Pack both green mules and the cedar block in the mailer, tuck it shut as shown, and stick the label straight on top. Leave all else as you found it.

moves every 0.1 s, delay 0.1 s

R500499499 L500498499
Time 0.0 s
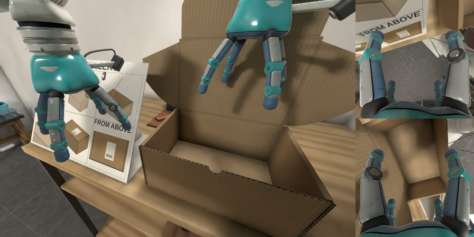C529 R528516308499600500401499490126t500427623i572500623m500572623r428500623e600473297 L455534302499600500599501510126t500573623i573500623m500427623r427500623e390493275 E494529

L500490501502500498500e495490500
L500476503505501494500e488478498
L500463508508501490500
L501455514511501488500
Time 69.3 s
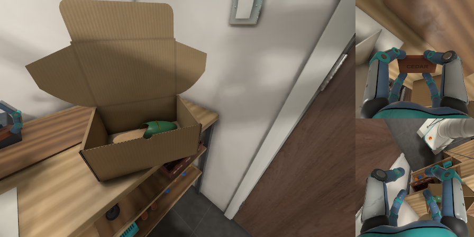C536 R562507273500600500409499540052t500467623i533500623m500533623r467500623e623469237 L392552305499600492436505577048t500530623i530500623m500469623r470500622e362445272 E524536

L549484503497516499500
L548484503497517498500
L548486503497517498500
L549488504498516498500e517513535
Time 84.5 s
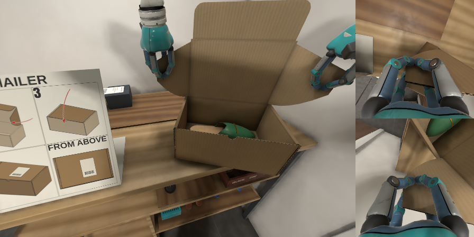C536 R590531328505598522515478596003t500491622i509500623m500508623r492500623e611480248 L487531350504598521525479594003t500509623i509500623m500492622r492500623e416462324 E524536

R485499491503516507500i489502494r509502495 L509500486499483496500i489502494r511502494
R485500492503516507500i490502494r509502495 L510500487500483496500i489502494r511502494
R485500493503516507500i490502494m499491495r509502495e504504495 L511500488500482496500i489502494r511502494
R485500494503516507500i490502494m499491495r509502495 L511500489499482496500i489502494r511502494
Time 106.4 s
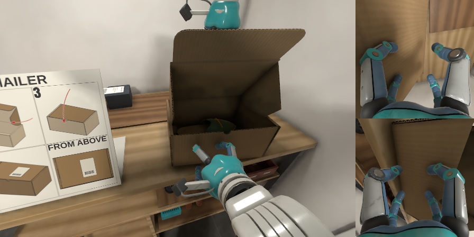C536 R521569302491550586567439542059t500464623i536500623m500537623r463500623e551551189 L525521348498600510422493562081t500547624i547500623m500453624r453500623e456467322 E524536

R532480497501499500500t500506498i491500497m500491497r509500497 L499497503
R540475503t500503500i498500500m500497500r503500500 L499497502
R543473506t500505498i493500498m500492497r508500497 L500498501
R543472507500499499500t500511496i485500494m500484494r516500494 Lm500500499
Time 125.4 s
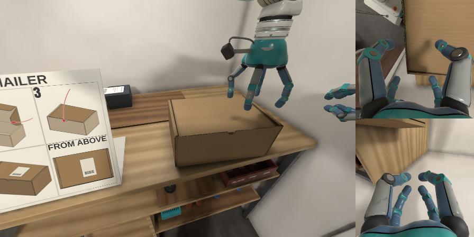C536 R596538320488548587565438544024t500482623i518500623m500518623r482500624e611528203 L546537324501599490419507559095t500554624i554500623m500446624r447500624e475478312 E524536

hold
Li501500500r499500499
Lt500503500i507500500m500497500r493500499
Lt500509501i517500498m500491501r479500497
Lt500513500i531500492m500486500r466500491
Lt500512500i532500489m500485499r467500487
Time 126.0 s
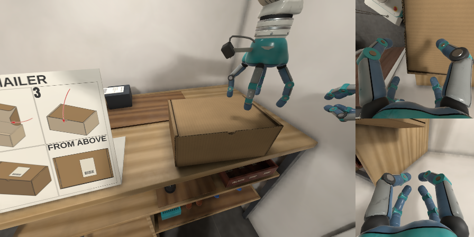C536 R596538320488549587565438544024t500482623i518500623m500518623r482500624e611528203 L546537324501599489419507559099t500556624i557500623m500444624r443500623e476478312 E524536

Li523500489r480500490
Lt500506499i512500492r490500493
Li506500495r494500495
Li507500494r495500496
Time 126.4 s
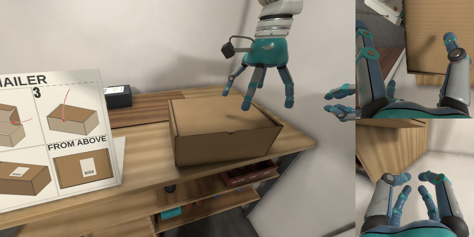C536 R596538320488549587565438544024t500482623i518500623m500518623r482500624e611528203 L546537324501599489419507559126t500570624i591500613m500428623r408500612e476478312 E524536

L497498501t500496500i505500495m500505500
L487497508504504499500t500488500i503500497m500512500
L475496517508508499500t500488500m500512500
L465495524510511498500t500490500m500511500
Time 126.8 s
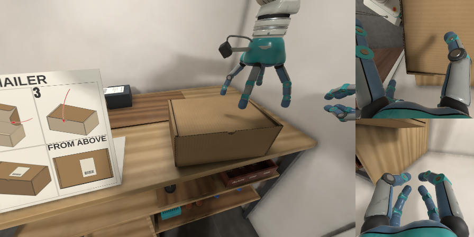C536 R596538320488549587565438544024t500482623i518500623m500518623r482500624e611528203 L544537326501600492421506561122t500568624i595500609m500433623r403500608e473477314 E524536

L459494528512512498500t500493500m500511500
L457494529513513498500t500495500m500511500
L456495529513514498500t500495500m500511500
L456496529512514498500t500494500m500511500
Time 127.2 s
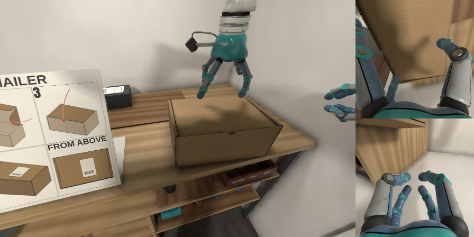C536 R596538320488549587565438544024t500482623i518500623m500518623r482500624e611528203 L527535338504600509433496574097t500556624i596500609m500446623r403500608e454474322 E524536

L456497528512514499500t500493500m500512500
L458499527511514501500t500492500m500512500
L459501525510514504500t500492500m500512500
L459503524510515505500t500492500m500512500
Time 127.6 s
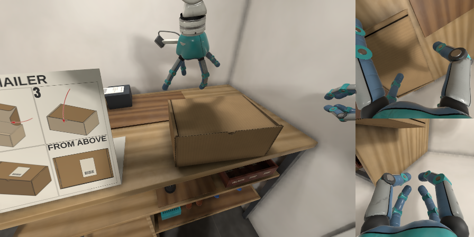C536 R596538320488549587565438544024t500482623i518500623m500518623r482500624e611528203 L510535349509597523448485584079t500550624i596500609m500458623r403500608e433471326 E524536

L458504524510515505500t500493500m500512500
L458503524510515504500t500488500m500511500
L458503524510515504500t500488500m500506500
L458503524511515505500t500487500m500504500
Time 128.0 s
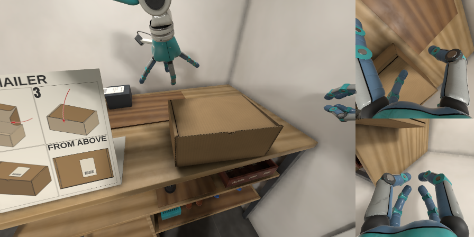C536 R596538320488549587565438544024t500482623i518500623m500518623r482500624e611528203 L490537362509593537473467590053t500539624i596500609m500472624r403500608e417470324 E524536

L458504523511515505500t500497499m500504499
L457504521510515504500t500494497i498500502m500511496r503500502
L454504519510514503500t500497499i501500500m500502499r501500500e464495485
L451505515510514502500t500491498i498500502m500508497r502500502e462494481
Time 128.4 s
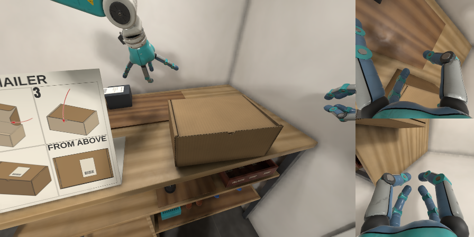C536 R596538320488549587565438544024t500482623i518500623m500518623r482500624e611528203 L471539373513587548497452588037t500529623i596500609m500478623r404500609e402469320 E524536

L448505512510514501500t500488496i495500504m500513494r503500502e462494478
L446506510510514500500t500500501i500500499m500496502r499500499e464493476
L446506509510514500500t500502502m500492503
L446506508510513500500i507500494r497500498
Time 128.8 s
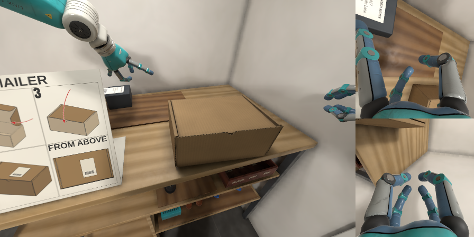C536 R596539320488549587565438544024t500482623i518500623m500518623r482500624e611528203 L449542379523579557516439578017t500518620i591500613m500488619r407500611e386466310 E524536

L446506508510513500500
L447508508510514500500i503500497
L450510508509514500500i501500499
L459510507506512500500e507490506
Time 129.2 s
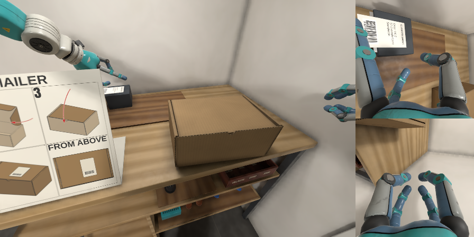C536 R596538320488549587565438544024t500482623i518500623m500518623r482500624e611528203 L429544383533572562529430565032t500523623i596500609m500478623r403500608e375464301 E524536

L468508507503510500500e511494510
L472512504500509501500e510503510
L472516503499509501500e511510511
L473519504499510501500
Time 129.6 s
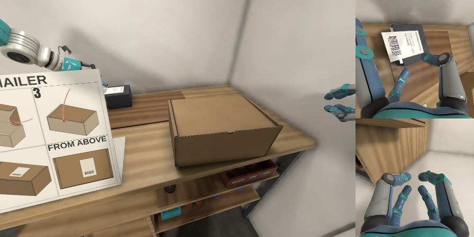C536 R596538320488549587565438544024t500482623i518500623m500518623r482500624e611528203 L410550386544567559541426553032t500523623i596500609m500477623r404500609e379462304 E524536

L475520505499510501500
L479521505498509501500
L483520506499507500500
L490518507500504500500
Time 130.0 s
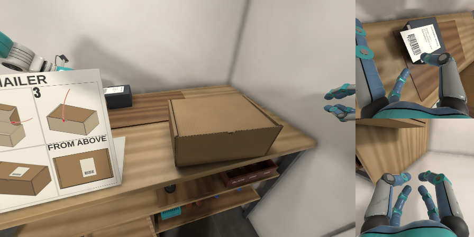C536 R596538320488549587565438544024t500482623i518500623m500518623r482500624e611528203 L400559388552569550550428548032t500523623i596500609m500477623r404500609e385472310 E524536

L497516507
L501510506
L501504503
hold
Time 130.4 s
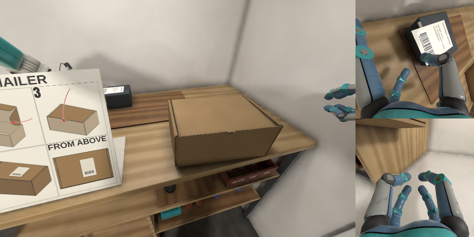C536 R596538320488549587565438544024t500482623i518500623m500518623r482500624e611528203 L398566391554570548552428546032t500523623i596500609m500477623r404500609e390485312 E524536

hold
hold
hold
L505498504
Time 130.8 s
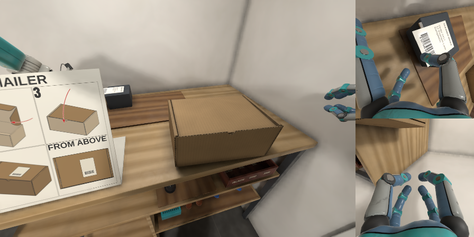C536 R596538320488549587565438544024t500482623i518500623m500518623r482500624e611528203 L398567391553569548552428546032t500523623i596500609m500477623r404500609e391485312 E524536

L511499510
L513500512
L512500510
L510499509
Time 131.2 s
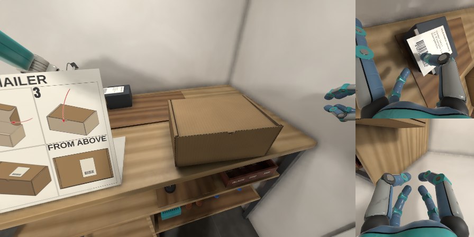C536 R596538320488549587565438544024t500482623i518500623m500518623r482500624e611528203 L402567395553570548552428546032t500523623i596500609m500477623r404500609e394488313 E524536

L508498508
L504499505
L501499501
hold
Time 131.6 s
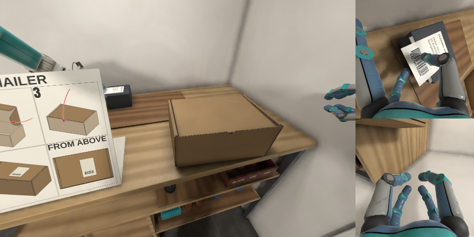C536 R596538320488549587565438544024t500482623i518500623m500518623r482500624e611528203 L405567399553570548552428546032t500523623i596500609m500477623r404500609e398492315 E524536

hold
Lt500496500m500504500
hold
Lt500496500m500505500
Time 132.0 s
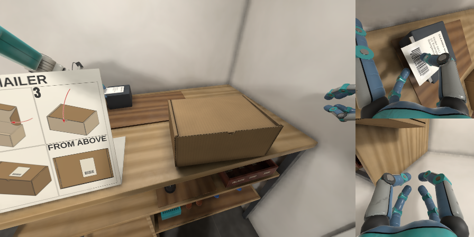C536 R596538320488549587565438544024t500482623i518500623m500518623r482500624e611528203 L405567398553569548552428546030t500521623i596500609m500478623r404500609e398492315 E524536

Lt500496500m500505500
Lt500496500m500505500
Lt500496500m500505500
Lt500496500m500505500
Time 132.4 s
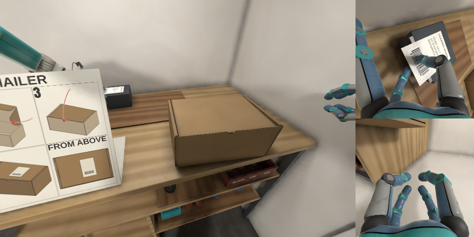C536 R596538320488549587565438544024t500482623i518500623m500518623r482500624e611528203 L405567398553569548552428546019t500516623i596500609m500484623r404500609e398492315 E524536

Lt500496500m500505500
Lt500496500m500505500
Lt500495500m500505500
Lt500501500m500506500
